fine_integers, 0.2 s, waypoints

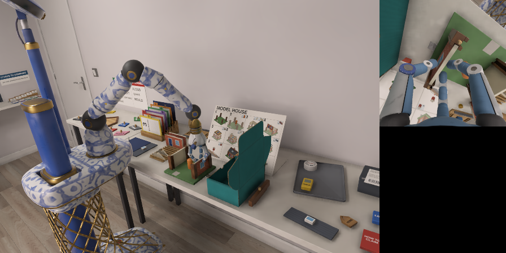R 365 -388 889, 2 -4 -100, 1 100 -4, 21, tips 0 -21 146, 15 9 145, -15 9 145. Base. Camera -496 -1165 1548, 67 64 -38, 66 -75 -10
36475,-38818,88891,221,31185,-637,2128,0,-2121,14628,1495,882,14532,-1471,920,14518,0,0,0

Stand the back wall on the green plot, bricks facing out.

36692,-38313,91434,219,31281,-507,2595,0,-2192,14630,1907,1107,14616,-1898,1124,14638,6,17,-7
